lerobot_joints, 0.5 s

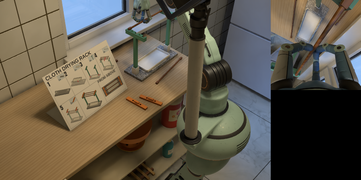R joints 19 41 62 0 74 -21, 588 -207 287, -2 -1 -100, 100 3 -2, 6, tips 0 -17 133, 7 4 132, -7 5 132. Torso joints 317. Base. Camera -539 1035 1289, 51 -54 -67, -72 -69 0
{"j1.pos": 19.1, "j2.pos": 40.9, "j3.pos": 61.7, "j4.pos": 0.4, "j5.pos": 73.7, "j6.pos": -20.8, "grip.pos": 4, "thumb_x.pos": 0.0, "thumb_y.pos": -17.1, "thumb_z.pos": 132.6, "index_x.pos": 6.8, "index_y.pos": 4.2, "index_z.pos": 132.4, "middle_x.pos": -6.8, "middle_y.pos": 4.7, "middle_z.pos": 132.4, "t1.pos": 316.8, "forward.pos": 0.0, "left.pos": 0.0, "turn_left.pos": 0.0}

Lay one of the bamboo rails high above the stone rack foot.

{"j1.pos": 19.1, "j2.pos": 41.3, "j3.pos": 62.7, "j4.pos": 0.4, "j5.pos": 72.5, "j6.pos": -20.7, "grip.pos": 0, "thumb_x.pos": 0.0, "thumb_y.pos": -11.5, "thumb_z.pos": 129.4, "index_x.pos": 0.8, "index_y.pos": 0.3, "index_z.pos": 127.6, "middle_x.pos": -0.8, "middle_y.pos": 0.5, "middle_z.pos": 127.6, "t1.pos": 316.8, "forward.pos": 0.1, "left.pos": 0.0, "turn_left.pos": 0.0}
